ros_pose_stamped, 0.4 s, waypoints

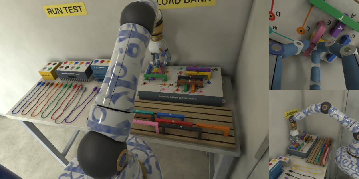R 656 -15 99, 2 -3 -100, 5 100 -3, 13, tips 0 -19 145, 10 8 143, -9 9 144. Base. Camera -96 -185 645, 68 31 -67, 27 -95 -17
pose: {position: {x: 0.6563, y: -0.0153, z: 0.0988}, orientation: {x: 0.024, y: 1.000, z: -0.013, w: 0.011}}
gripper: {position: 0.0135}
thumb: {thumb_x: 0.0000, thumb_y: -0.0189, thumb_z: 0.1448}
index: {index_x: 0.0101, index_y: 0.0083, index_z: 0.1429}
middle: {middle_x: -0.0087, middle_y: 0.0086, middle_z: 0.1439}
base: {forward: 0.0000, left: 0.0000, turn_left: 0.000}

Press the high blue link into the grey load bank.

pose: {position: {x: 0.5744, y: -0.0415, z: 0.1160}, orientation: {x: 0.248, y: 0.969, z: -0.017, w: 0.000}}
gripper: {position: 0.0180}
thumb: {thumb_x: 0.0000, thumb_y: -0.0181, thumb_z: 0.1453}
index: {index_x: 0.0115, index_y: 0.0063, index_z: 0.1442}
middle: {middle_x: -0.0124, middle_y: 0.0071, middle_z: 0.1445}
base: {forward: -0.0001, left: 0.0002, turn_left: 0.000}
